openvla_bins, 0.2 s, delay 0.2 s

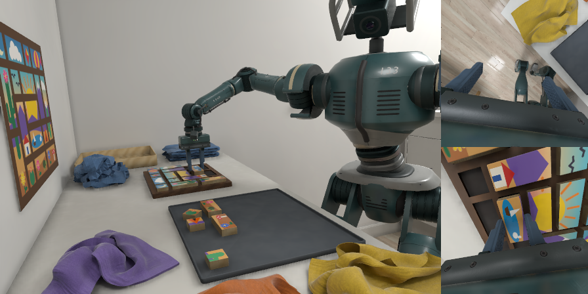R -93 75 1228, 5 98 18, -95 11 -31, 36. L 415 -73 495, 6 98 18, -74 -8 67, 110. Base. Camera 338, -6 -98 -18

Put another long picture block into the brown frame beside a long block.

128 131 129 128 128 128 72 128 128 128 128 128 128 255 128 128 128
